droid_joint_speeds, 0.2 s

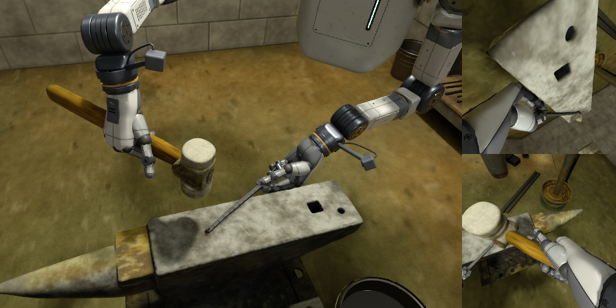R joints 71 46 -69 72 85 -77 31, 507 -209 87, -45 32 -83, 88 1 -47, 0, tips 64 97 78, 21 34 77, 5 31 63, -11 29 57, -27 32 62. L joints -15 8 -28 114 9 -42 167, 401 -22 -2, 79 -62 4, -5 0 100, 0, tips 15 -40 124, 24 -52 125, 7 -53 125, -10 -43 56, -22 -41 51. Torso joints 455. Camera 850 93 539, -64 -29 -71, -47 88 6

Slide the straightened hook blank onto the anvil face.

[0.00, 0.00, 0.00, 0.00, 0.00, 0.00, 0.00, 1.00, 0.000, 0.000, 0.000, 0.000, 0.000, 0.000, 0.000, 0.000, 0.000, 0.000, 0.000, 0.000, 0.000, 0.000, 0.000, 0.00, 0.01, -0.03, -0.01, -0.06, 0.04, 0.06, 1.00, 0.000, 0.000, 0.000, 0.000, 0.000, 0.000, 0.000, 0.000, 0.000, 0.000, 0.000, 0.000, 0.000, 0.000, 0.000, -0.002]
